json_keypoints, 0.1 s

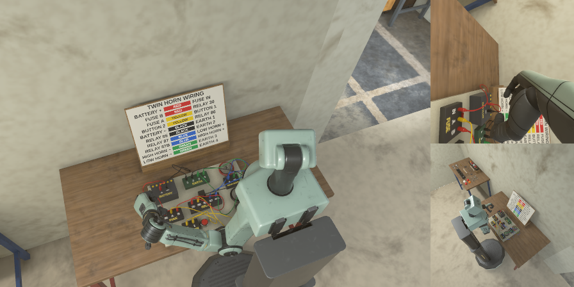R 357 308 197, 40 -53 -75, 81 58 1, 27, tips 22 24 129, 22 88 131, 8 53 90, -14 48 80. Base. Camera -294 327 1574, 51 -22 -83, -35 -93 3
{"arm": {"points": [309.5, 371.7, 286.4, 337.8, 294.0, 196.3, 376.0, 321.3, 197.0], "thumb": [22.2, 24.3, 128.6], "index": [22.2, 88.2, 130.5], "middle": [8.1, 52.5, 89.8], "ring": [-13.6, 48.3, 80.0]}, "base": [0.0, 0.0, 0.000]}

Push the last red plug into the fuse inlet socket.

{"arm": {"points": [305.3, 366.9, 318.2, 341.3, 293.4, 227.3, 376.2, 325.5, 227.6], "thumb": [21.8, 23.9, 128.7], "index": [22.3, 88.3, 130.5], "middle": [8.1, 52.5, 89.9], "ring": [-13.6, 48.3, 80.1]}, "base": [0.1, 0.0, 0.000]}
